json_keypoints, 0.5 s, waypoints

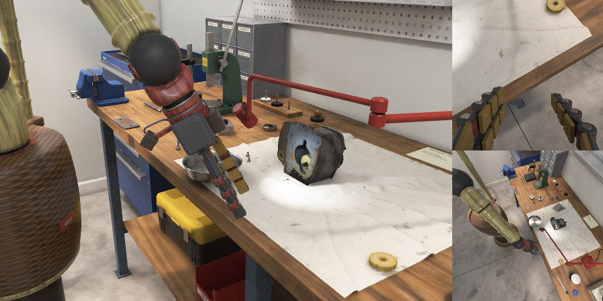R 657 -128 100, 44 14 -89, 28 -96 -1, 68. Camera 811 -800 464, -23 90 -37, 97 25 0
{"arm": {"points": [603.9, -144.6, 206.3, 644.1, -85.9, 100.2, 669.0, -169.8, 99.3]}}

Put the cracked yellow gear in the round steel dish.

{"arm": {"points": [789.7, -168.8, 157.8, 838.0, -104.0, 58.9, 868.3, -186.2, 58.6]}}
